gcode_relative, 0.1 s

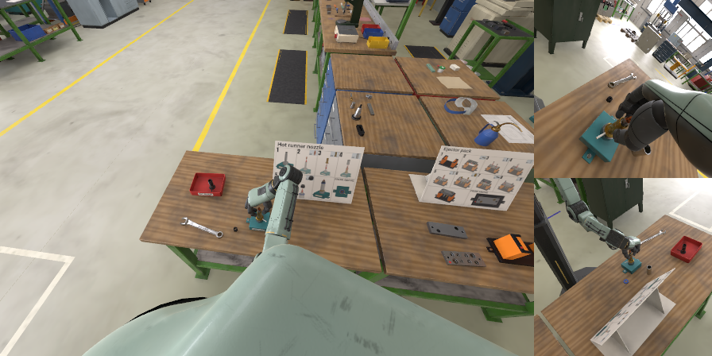R 306 -446 107, 0 0 -100, 87 50 0, 22, tips 19 35 148, 31 75 150, 7 75 149, -14 52 68. Base. Head -62 52. Camera 65 -67 926, 29 -54 -79, -88 -47 0

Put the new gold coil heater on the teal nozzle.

G91 G1 X0.0 Y0.0 Z0.0 A0.0 B0.0 C0.0 S38.2
M100 (thumb) 0.0 2.2 0.1
M100 (index) 0.0 -1.7 0.0
M100 (middle) 0.5 -1.7 -0.1
M100 (ring) 0.0 -0.8 2.3
